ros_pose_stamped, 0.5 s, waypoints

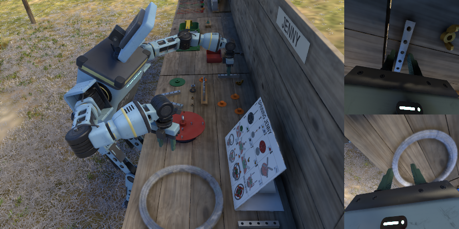R 468 -330 1045, 0 0 -100, 99 -12 0, 48. L 562 609 889, 0 0 -100, 27 -96 1, 34. Base. Camera 808 -1012 1811, -32 72 -62, 94 34 -8
right_pose: {position: {x: 0.4679, y: -0.3299, z: 1.0446}, orientation: {x: 0.750, y: 0.662, z: -0.001, w: 0.001}}
right_gripper: {position: 0.0481}
left_pose: {position: {x: 0.5624, y: 0.6095, z: 0.8892}, orientation: {x: 0.991, y: 0.136, z: 0.001, w: 0.002}}
left_gripper: {position: 0.0336}
base: {forward: 0.0000, left: 0.0000, turn_left: 0.000}

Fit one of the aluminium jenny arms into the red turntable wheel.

right_pose: {position: {x: 0.4679, y: -0.3299, z: 1.0446}, orientation: {x: 0.750, y: 0.662, z: -0.002, w: 0.001}}
left_pose: {position: {x: 0.5668, y: 0.6090, z: 0.8652}, orientation: {x: 0.991, y: 0.136, z: 0.000, w: 0.002}}
base: {forward: -0.0005, left: -0.0001, turn_left: 0.000}
